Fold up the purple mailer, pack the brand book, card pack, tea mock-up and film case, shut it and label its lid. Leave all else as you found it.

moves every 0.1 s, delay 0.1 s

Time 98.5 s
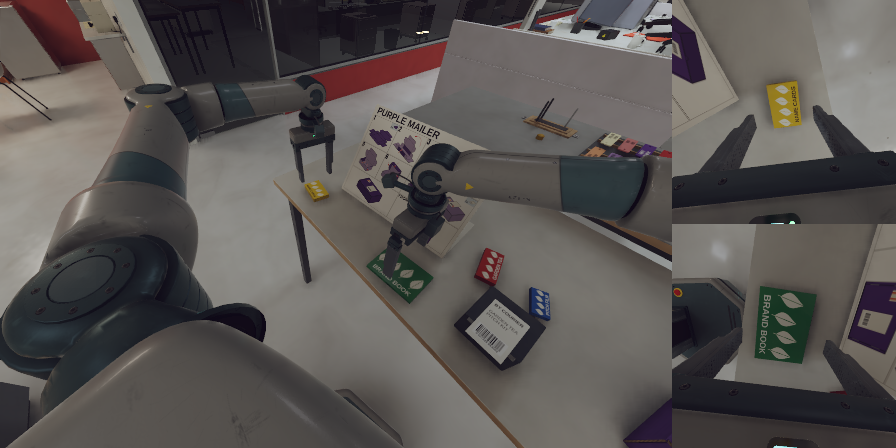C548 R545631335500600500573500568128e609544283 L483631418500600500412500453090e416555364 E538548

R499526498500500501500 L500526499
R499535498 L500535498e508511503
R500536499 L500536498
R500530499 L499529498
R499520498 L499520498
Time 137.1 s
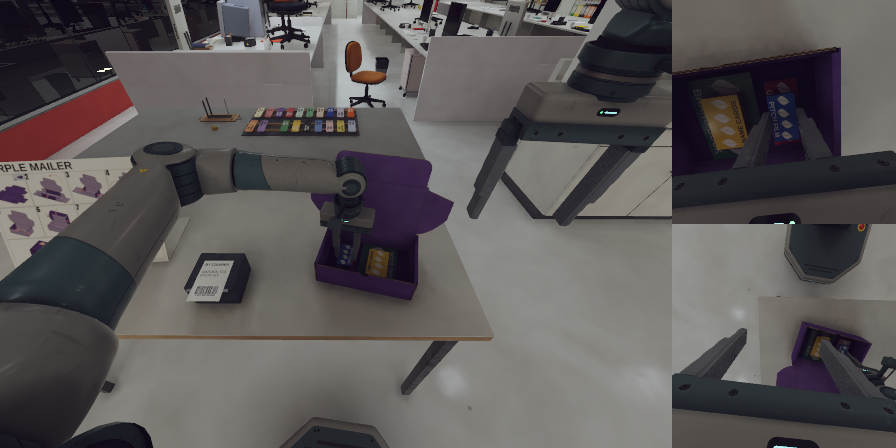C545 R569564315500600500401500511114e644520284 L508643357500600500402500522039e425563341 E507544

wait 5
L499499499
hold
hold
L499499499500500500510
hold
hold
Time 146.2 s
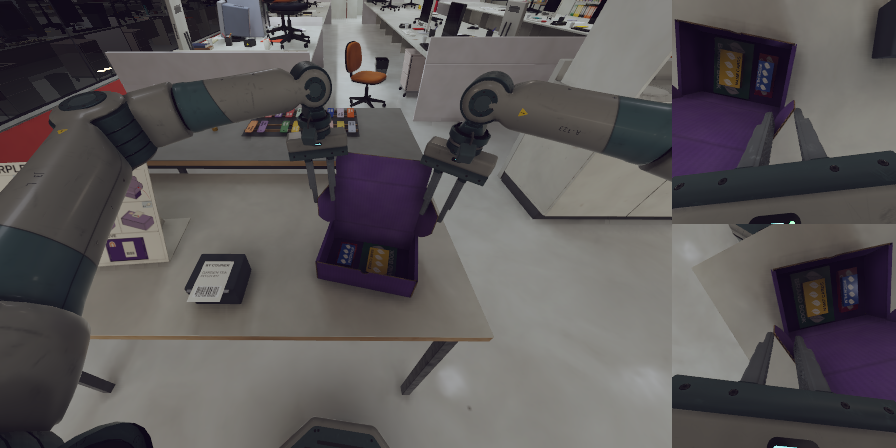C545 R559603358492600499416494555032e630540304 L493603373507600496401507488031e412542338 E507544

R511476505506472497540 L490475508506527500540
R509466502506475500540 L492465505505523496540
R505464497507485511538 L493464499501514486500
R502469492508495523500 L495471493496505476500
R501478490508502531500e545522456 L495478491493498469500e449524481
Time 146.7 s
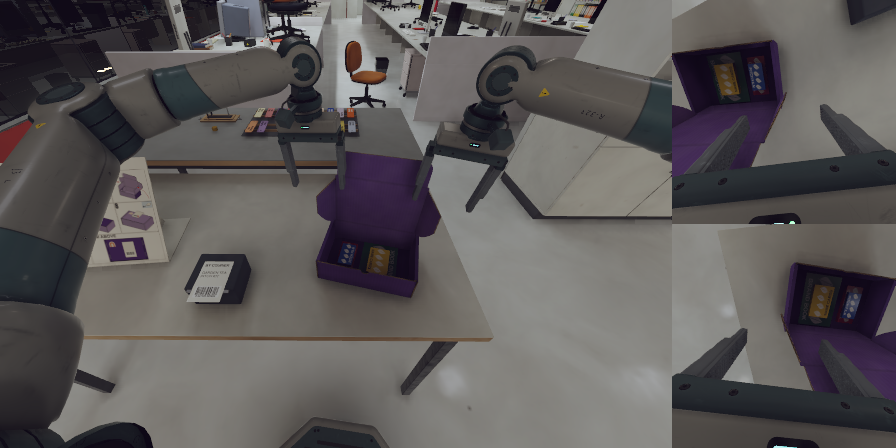C545 R563593359490599505403490523112e633537301 L490593376512599501403511521112e407539336 E507544

R500480491508505533500 L497481491492495467500
R497477494508507532500 L500476494493493468500
R495471501507509530500 L504471499493491470500
R492469519505509521500 L514469514495491480500
R491474535503508511500 L523475527498492490500
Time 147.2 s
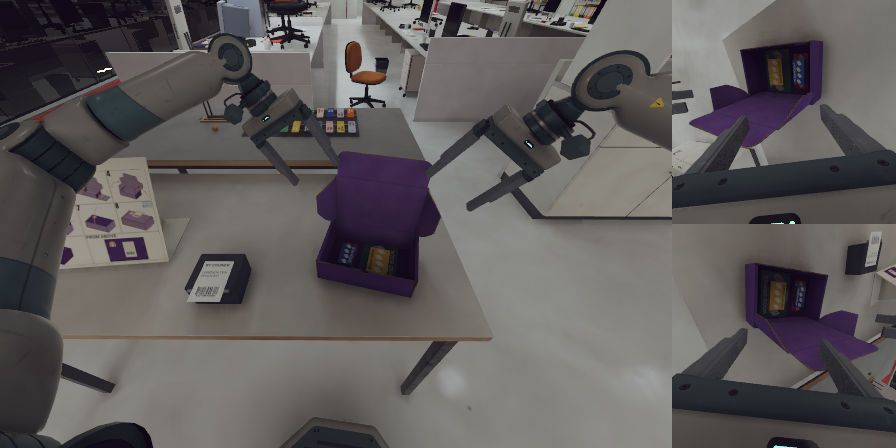C545 R562582357447582519422443525112e652547281 L489582373557582494419557511112e386551327 E507544

R491493533501505504500 L523493525499495497500
R495512518 L513512513500497499500
R496517499 L503518497
R495512486e505504493 L497512485e489506496
R493506476501502499500 L494506476501498500500
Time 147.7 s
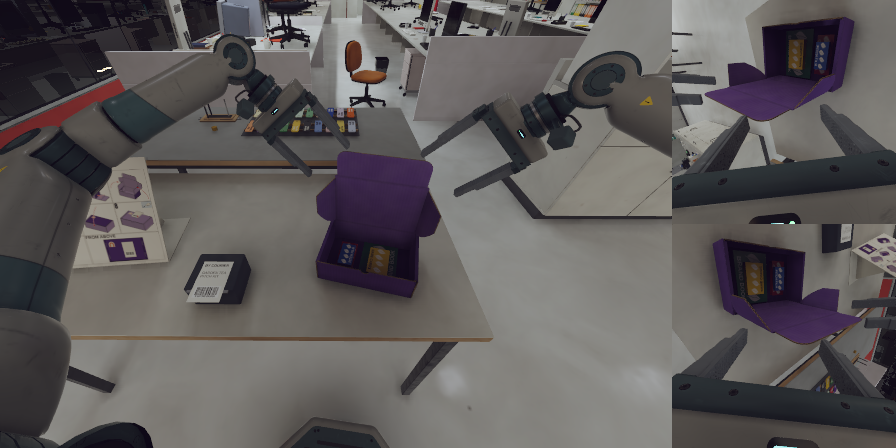C545 R559580366440576525430435530112e650550284 L496580380565576497424565503112e390553328 E507544

R493504470500504499500 L493504471500496500500
R493504472 L494505472
R495505478 L494505478
R495507483 L496506483
R496508484 L496508484
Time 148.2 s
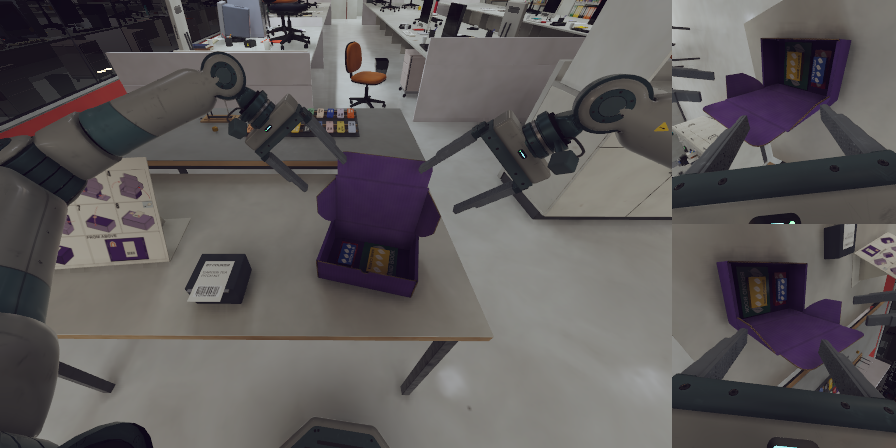C545 R557583356442577528430436532112e654550279 L494583370565576500424565501112e382554324 E507544

R495512480 L495512480
R494516476 L494516476
R494521475 L494521475
R494525477 L495525477
R496527483e504508492 L497527483
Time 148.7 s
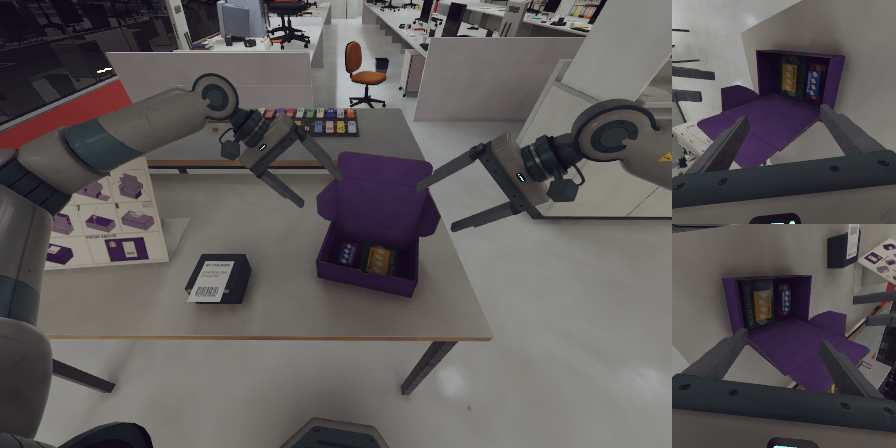C545 R555590347442577527430436532112e657553274 L492590361565576500424565501112e376558320 E507544

R498528490 L498528490e495511495
R499527498 L499528497
R500526503 L500527503
R502525508 L502525509
R503522511 L503522511
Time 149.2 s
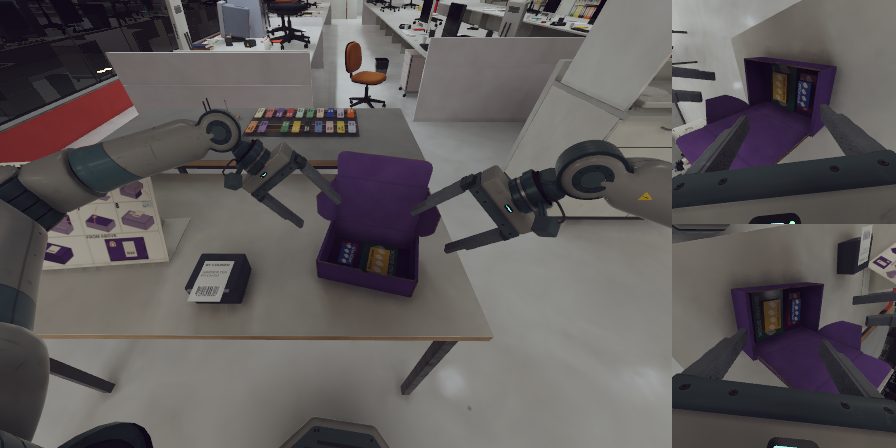C545 R554602344442577527430436532112e658557271 L491602358565576500424565501112e374563317 E507544

R503516510 L503515510
R502505507 L501505506
R503479503 L498478503
R505453502 L496453505
R509441511501501500500e498476506 L496441515501499500500e508471509
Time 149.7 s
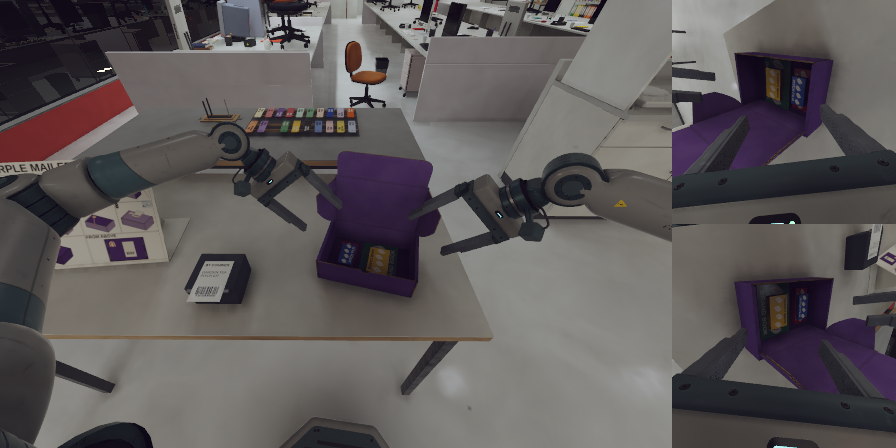C545 R555607348442577527430436532112e657559272 L492607362565576499424565501112e376566318 E507544

R512448523500502500500e494478512 L500448526500498500500e506480507
R507475539500505500500e488489522 L511475537500496500500e525486519
R500501547500507500500e484501529 L521502542500493500500
R496512536500506500500e487506523 L520512530
Re493504512 L510507514
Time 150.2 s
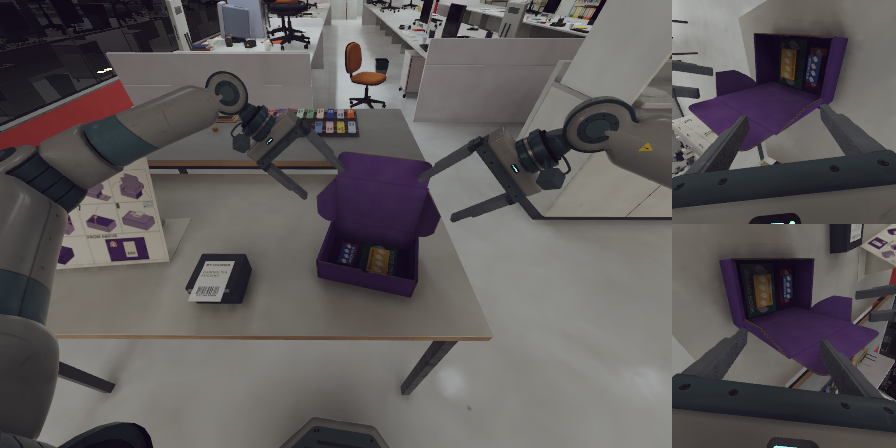C545 R558590360443577530432436535112e654553279 L494591375565576503424565497112e383557325 E507544

hold
hold
hold
hold
R505480497500495500500 L497480501499506501500
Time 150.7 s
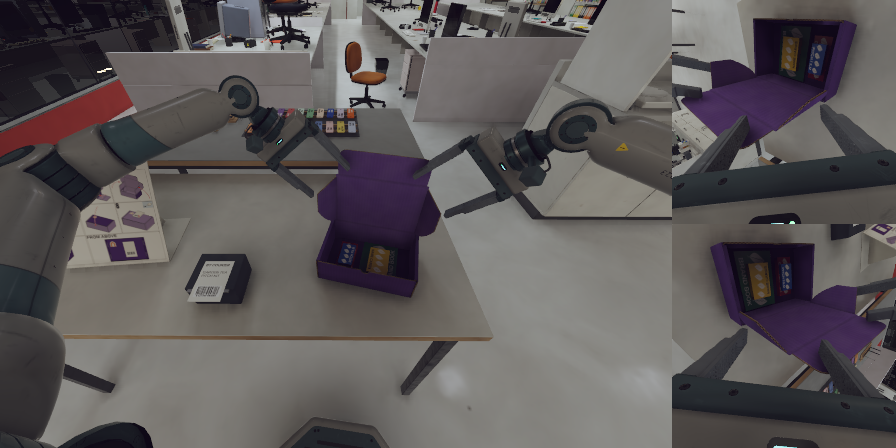C545 R557592365444576532433436537112e653553281 L497592378565576505424565495112e385558326 E507544

R509462495500490500500 L495461502499512501500
R509454506500491500500 L501453511500511501500
R505466518 L507466519
R501486520499498500500 L509487518500502500500
R499505511 L504505510
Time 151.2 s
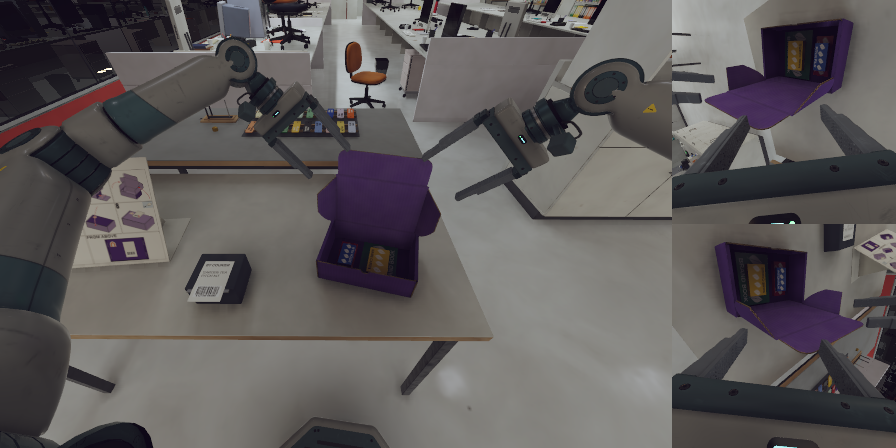C545 R560579367441577526430436531112e650549284 L497579382564577497423564504112e392552331 E507544

R498512499 L500512499
R498509493501500500500 L498509493
R498504493 L499504493
hold
hold
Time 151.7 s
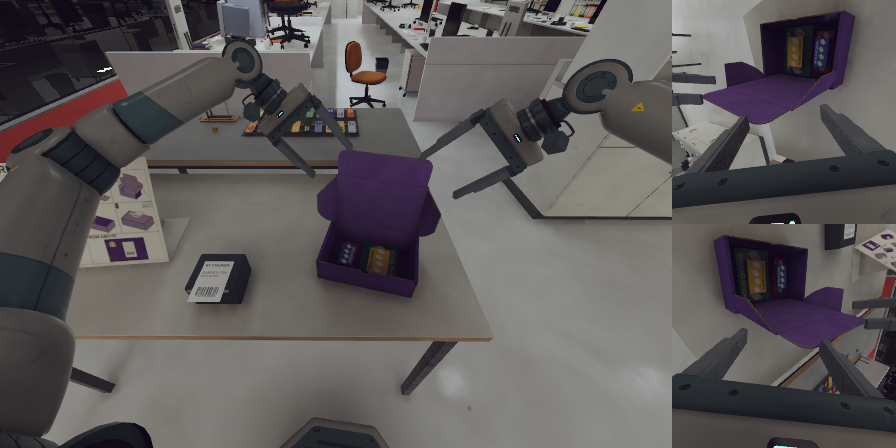C545 R560582368441576526430436530113e650551285 L498582383564576497424564504112e393553331 E507544

hold
R498501492e502497497 L498502492
R496502484499502499500 L495503483500499501500
R494502476499503499500 L493503475500498501500
R493503474499503499500 L493504472500497501500
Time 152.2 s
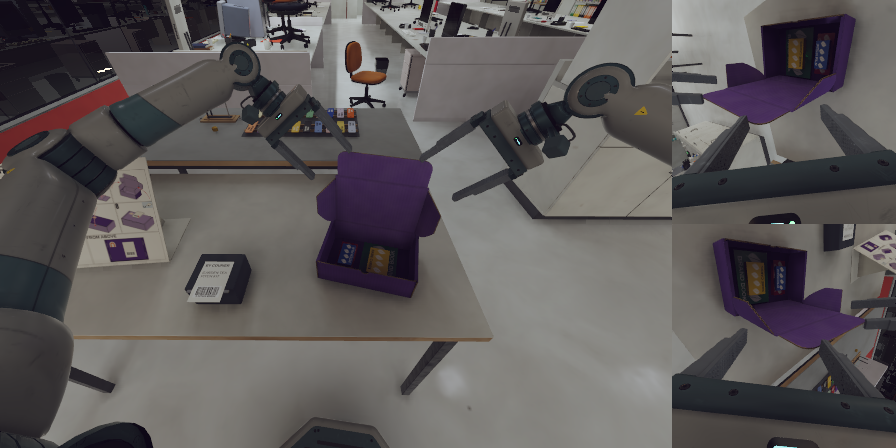C545 R559582366440576526430435531113e651550283 L497582381565576497424565504112e391554329 E507544

R494504476 L493505475e485498492
R495505480 L494506479
R496507483 L495507482
R496509484 L495510483
R495514480 L494515480
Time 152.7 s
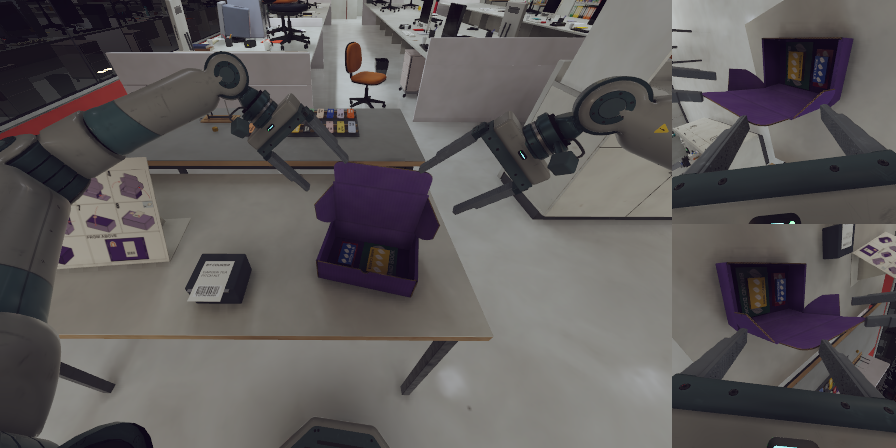C545 R557583356441576528431435532113e654550278 L495583371565576499424565502112e383554325 E507544

R494520477 L494521477
R494527476 L493527476
R495531478 L494531478
R496530484e504507493 L495531483
R497529488 L496530488
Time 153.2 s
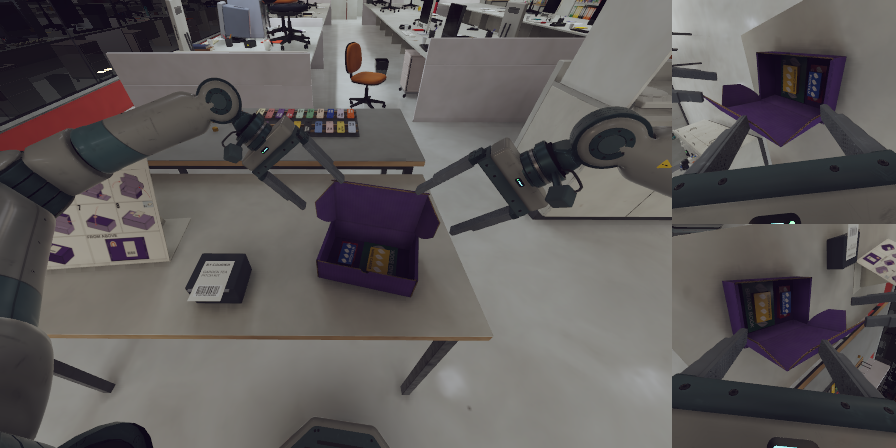C545 R554591347441576528431435532113e657554273 L493591362565576499424565502112e377558320 E507544

R499528496 L498529495
R500527502 L500528502
R502526508 L501526509
R503524511 L502524512
R502517509 L502517510
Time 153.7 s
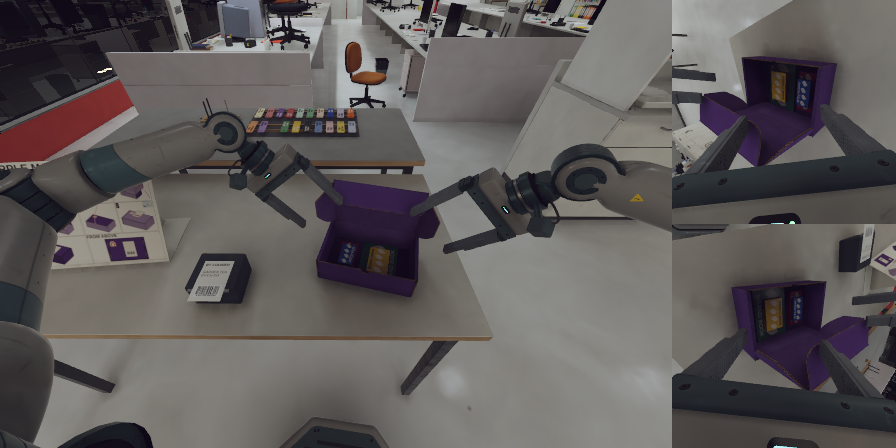C545 R554604346442577527431436533113e658558272 L492604360565576498424565502112e376565319 E507544

R502506506 L501506506
R503479501 L499479502e503487504
R505454501 L496454503e503476505
R510442510501501500500 L496442514e508469509
R512449523500502500500 L500450527500498500500e517476514
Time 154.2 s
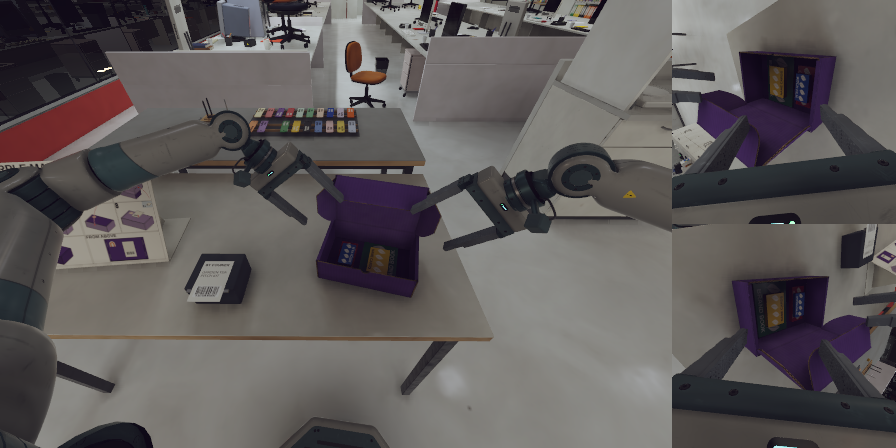C545 R556602348442577527431436533112e657557272 L492602363564577498424564502112e377563320 E507544

R507476540500506500500 L512476539500494500500e526487519
R500502549500509500500 L522502543500491500500
R497513537500508500500e487504522 L519512531500492500500
L510507514
L502501501501498500500
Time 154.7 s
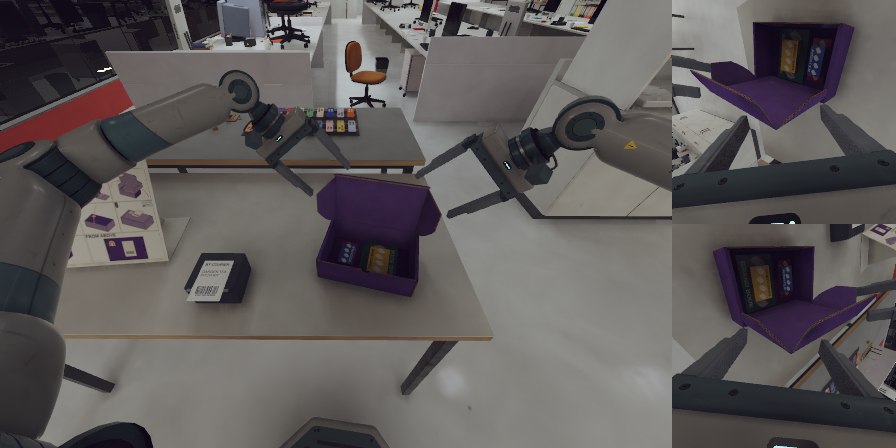C545 R558592364444577531434436539112e653553280 L497592378564577503423564495112e387557326 E507544

hold
hold
hold
hold
R499500500 L500499500
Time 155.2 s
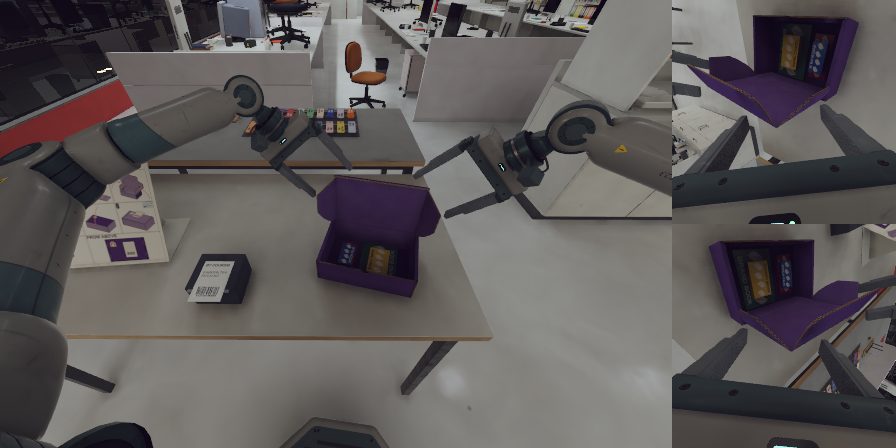C545 R558593365445577533435436540112e653553281 L498593379564577505423564494112e387557327 E507544

R499499500 L499499500
hold
hold
hold
R498509499500508499500 L502508498500493500500
R496517499500515499500 L504516497500487500500
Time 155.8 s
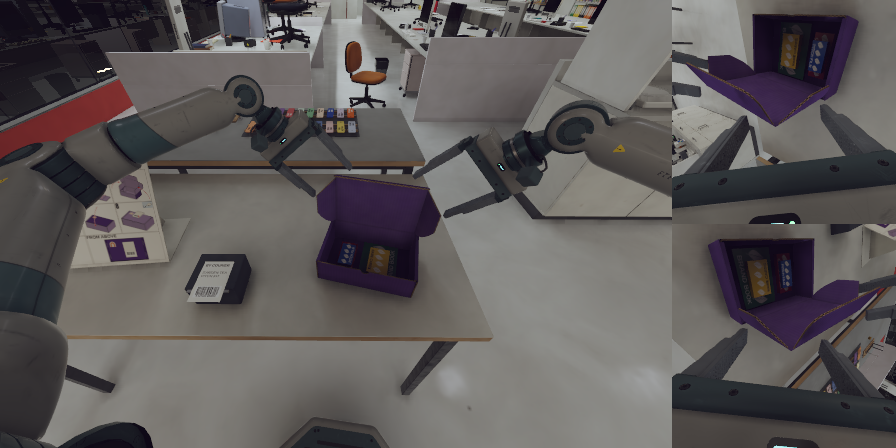C545 R558593366445577533435436540112e652553281 L498593380564577505423564494112e387557327 E507544

R493517497501515500500 L505517495501486500500
R492511495501510500500 L505511492501490499500
R491506491500504500500 L505506488
R489504488500499500500 L505505484500501500500
R484504488 L509504482
